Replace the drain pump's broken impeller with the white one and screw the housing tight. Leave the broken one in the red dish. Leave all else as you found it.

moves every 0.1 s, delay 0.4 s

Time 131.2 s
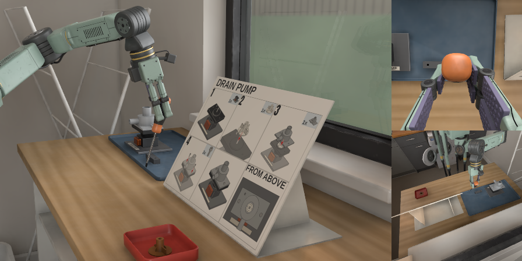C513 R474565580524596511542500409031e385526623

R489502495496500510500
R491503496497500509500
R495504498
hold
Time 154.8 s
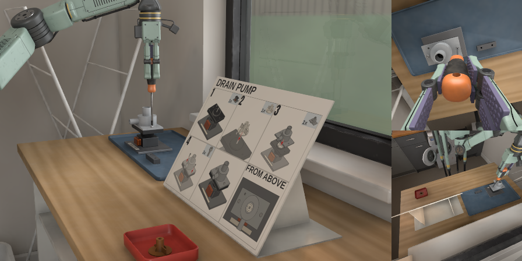C513 R465544622500600500526500404031e380512617

R499500499500440500500
R500500499500440500500e500502501
R500500499500443500500
R500503500
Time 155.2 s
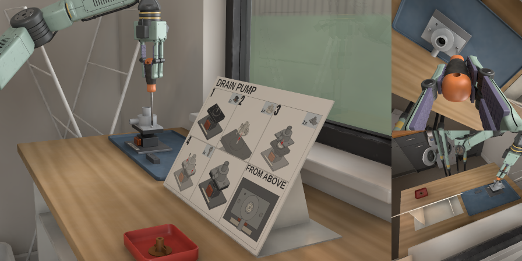C513 R465543622500600500586500449031e379512617

R500505500500499500500e499505503
R500504501500528500500
R500502501500548500500
R501502501500559500500
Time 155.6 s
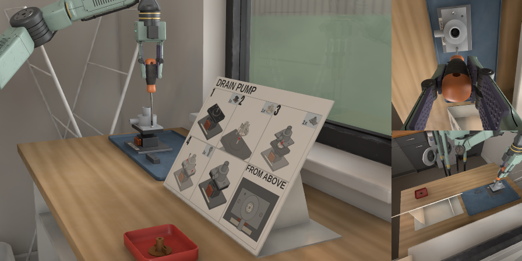C513 R465544622500600500595500532031e379511617

R501502501500561500500
R501502501500561500500e503509504
R500502501500562500500
R500502500500561500500
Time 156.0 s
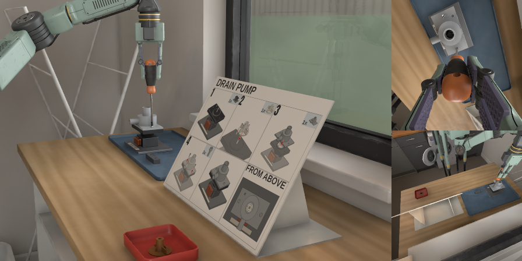C513 R465545622500600500600500492031e380514619

R501502500500562501500
R501502500500561501500
R501502500500560501500e501502500
R500502500500560500500
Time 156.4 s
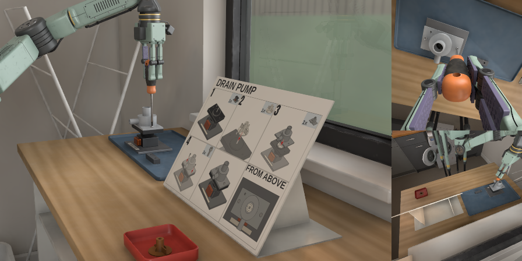C513 R465545622501600501558500418031e381518621

R500502501500561500500e500504502
R501502500500560501500e499498499
R501502500500560501500
R500502500500561500500e499499500
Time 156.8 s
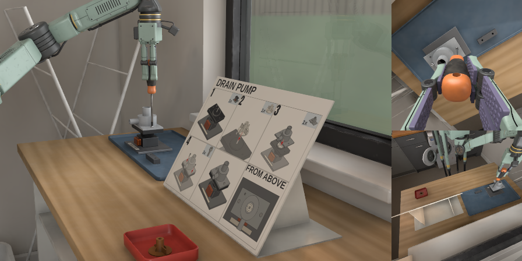C513 R465545622500600501474501404031e383522622

R500502500500562500500e498501501
R500502500500561500500
R500502500501560500500e499499500
R500502500501562500500
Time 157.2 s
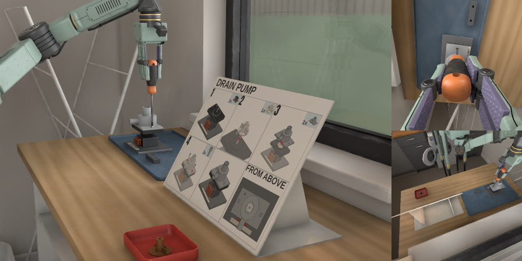C513 R465545621500600500409500458031e383522622

R500502500500561500500e501504502
R501502500500561501500
R500502500500556500500
R500502500500536500500
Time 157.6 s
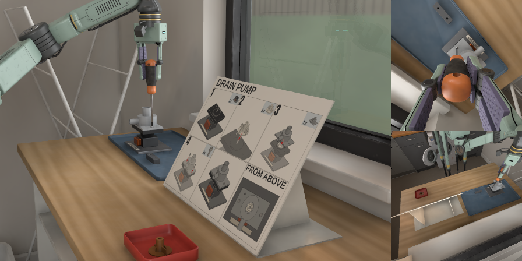C513 R465545621500600500410500543031e383522622

R500502500500514500500
R501502500500503500500
hold
hold
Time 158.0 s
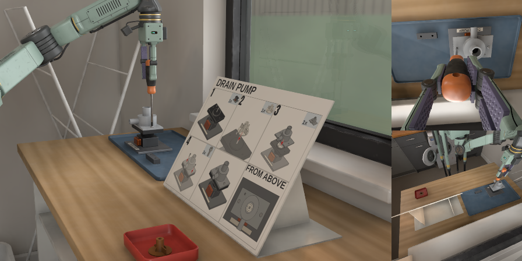C513 R465545621500600501470500595031e384524623

R500499501499496500500
R500497501499488500500
R500496500500469499500e496490497
R500497499501451499500e494486496
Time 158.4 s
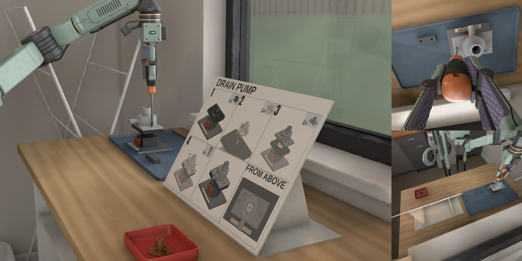C513 R465545621500600501476499597031e385525623

R500499499500442500500
R501500501499440500500
R501500501499440499500
R501499500500441499500
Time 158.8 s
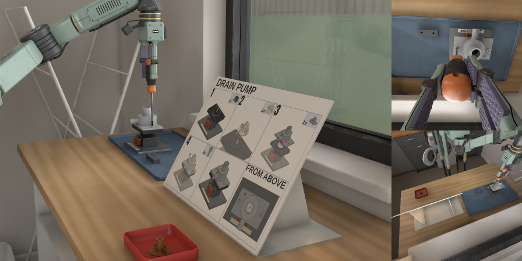C513 R465544621500600500455500589031e384523622

R500499500500441500500
R500499501500439500500
R500500501500439500500
R500500501500439499500e496493496
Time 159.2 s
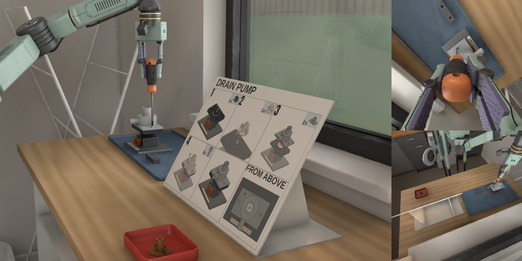C513 R465544621500600500403500524031e382518620

R499500501500440499500
R499500501500440499500e499501501
R500499500499441500500
R500500500499439500500e502503502
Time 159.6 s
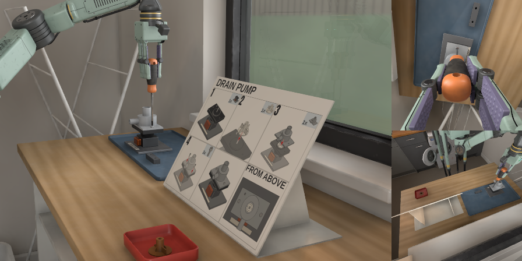C513 R465544622500600500426500432031e380513618

R499499500500441500500
R499500500500440500500e499501501
R499499500500440500500e499501500
R500500499500441499500e500502501
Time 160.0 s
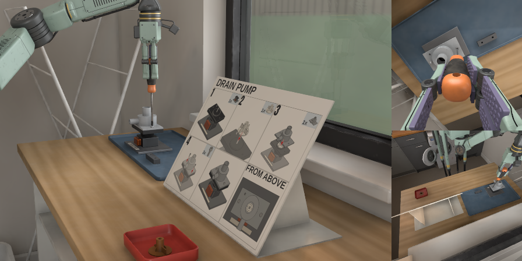C513 R465544622500600500495500400031e380512617

R500500499500440500500e499500500
R499500499500440500500e500501501
R499500500500440500500e499500500
R500500500500444499500e499501501
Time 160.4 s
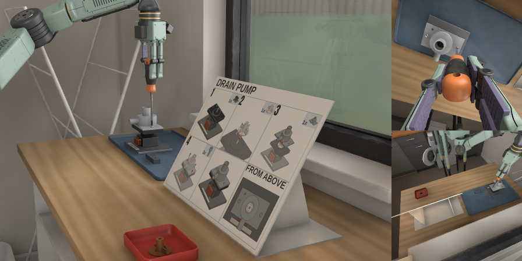C513 R465544622500600500580500440031e379512618

R500502500499468500500e501507504
R500505500499498500500
R500505500500525500500
R500502500500544500500
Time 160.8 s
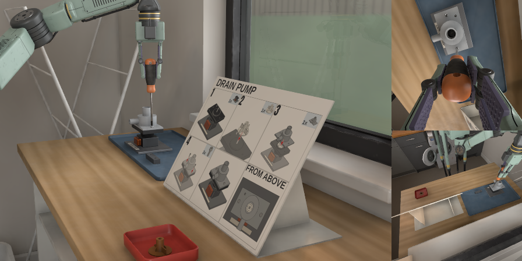C513 R465544622500600501597500523031e379512618

R501502501500553500500
R501502501500553501500
R501502500500553500500
R500502500500554500500
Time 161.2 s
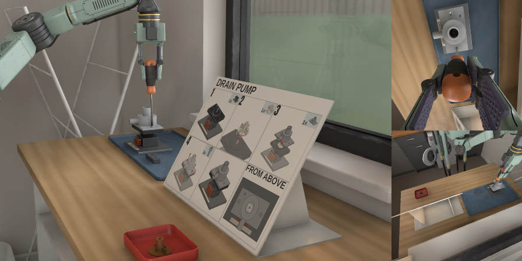C513 R465545622501600501599499516031e380515619

R500502501500554500500
R501502501500554500500
R501502500500554501500e500500499
R501502500500553501500
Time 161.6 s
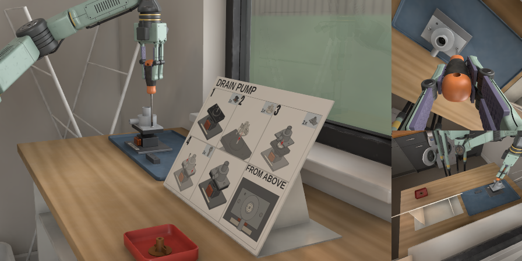C513 R465545622500600501582500443031e382519621

R500502500500554500500
R500502500500553500500e499501501
R500502500500554501500e498496499
R501502500500553501500
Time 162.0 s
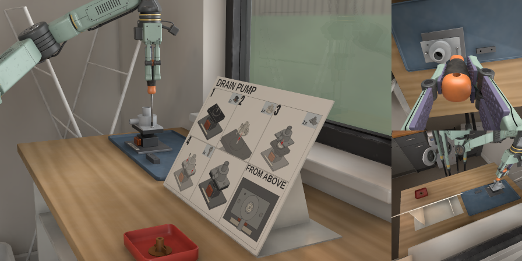C513 R465545622500600501519500402031e383522622

R501502500500553501500e500501500
R500502500500552500500e498499500
R500502500500546500500
R500502500500538500500
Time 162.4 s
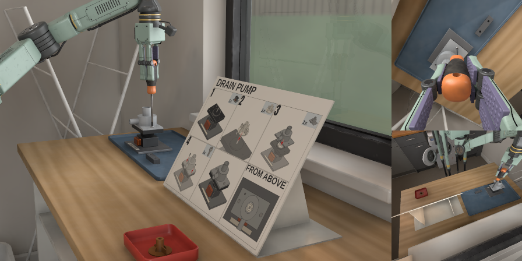C513 R465545622501600500444501417031e383522622

R501502500500534500500e501503501
R500502500500534500500e496495499
R500502500500533500500
R500502500500532500500
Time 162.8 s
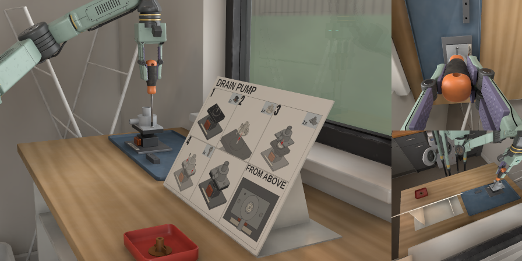C513 R465545621501600500406501465031e383522622

R501502500500521500500
hold
hold
hold
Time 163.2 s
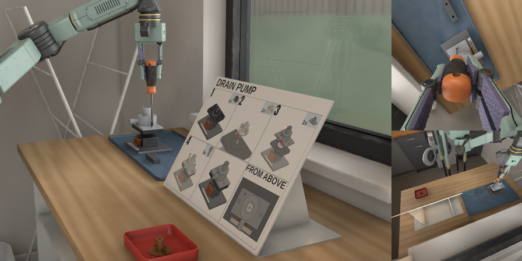C513 R465545621501600500401500516031e383521622

R500502500500512500500
R500502500500523500500
R500502500500528500500e498500500
R500502500500528500500e495493498
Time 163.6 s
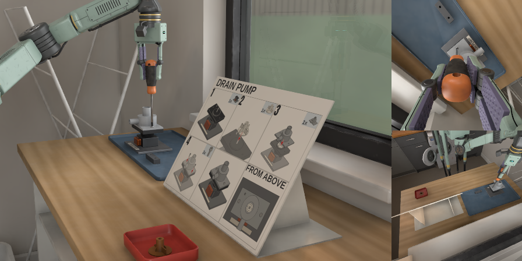C513 R465545621500600500404500527031e383522622

R500502500500529500500
R500502500500529500500
R500502500500529500500
R500502500500527500500
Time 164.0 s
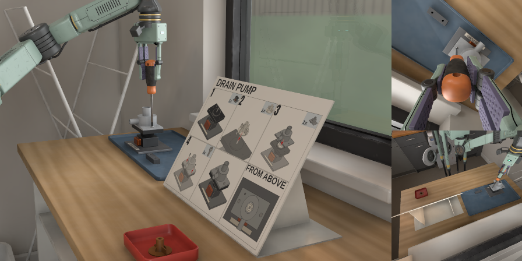C513 R465545621500600500415500553031e383523622

R500502500500518500500
hold
hold
hold
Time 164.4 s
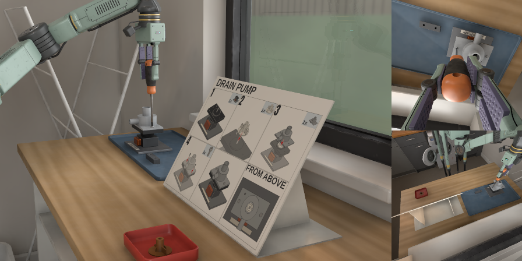C513 R465545621501600500441500581031e383522622

R501502500500498500500
R501501500500493500500
R501497500500493500500
R500491500
R500487500500502500500
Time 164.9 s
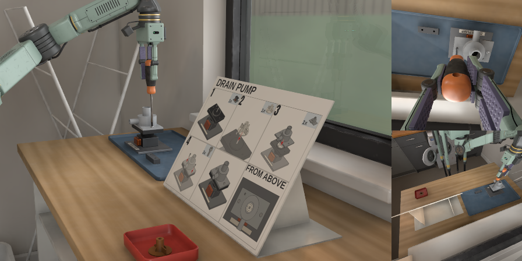C513 R465545621501600500448500586031e383523622

R500488500500504500500
R503492504500490500500
R506495507500471500500
R509497509500458500500
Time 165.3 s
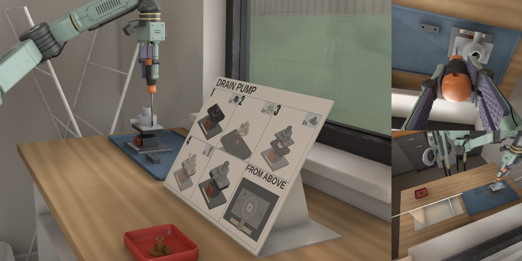C513 R465543621500600500442500582031e384522622

R509499510500452500500
R509500511500450499500
R509499511501449499500
R509498510501450500500
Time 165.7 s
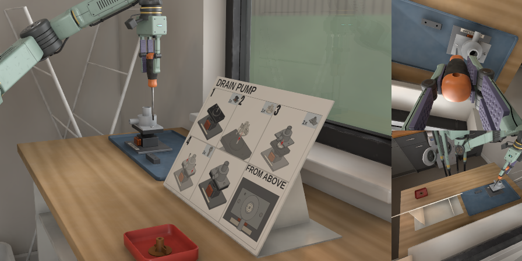C513 R466540623500600500430500571031e385519620

R508499510500450500500
R505500511500449499500
R501500512500449499500e499492496
R497499513500449499500
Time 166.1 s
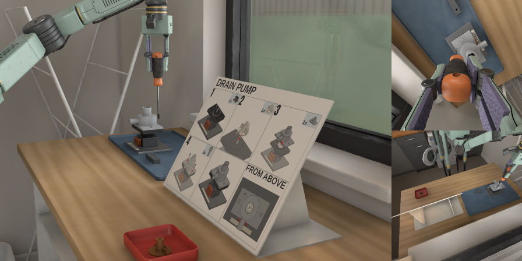C513 R470539627500600500400500507031e389516617

R495499513500450500500
R494500513500449500500
R494500513500450500500
R494499513500450499500
